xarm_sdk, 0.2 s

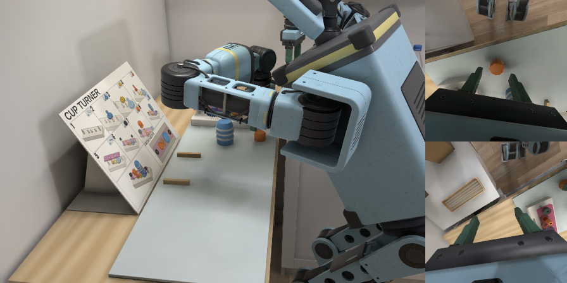R 334 -281 1037, 0 1 -100, -6 100 1, 78. L 332 -9 915, 1 0 -100, 10 99 0, 58. Base. Camera -179 1049 1452, 49 -75 -45, -85 -53 -5
right.set_servo_cartesian([334.1, -280.7, 1036.8, 179.7, -0.1, -176.5])
right.set_gripper_position(605)
left.set_servo_cartesian([332.3, -9.0, 914.8, 180.0, 0.5, 174.2])
left.set_gripper_position(450)
base.move(0.0, 0.0, 0.0)

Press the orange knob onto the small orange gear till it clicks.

right.set_servo_cartesian([334.2, -280.5, 1036.6, 179.7, 0.0, -176.6])
left.set_servo_cartesian([332.2, -8.8, 914.9, 180.0, 0.5, 174.2])
base.move(0.0, -0.1, 0.0)
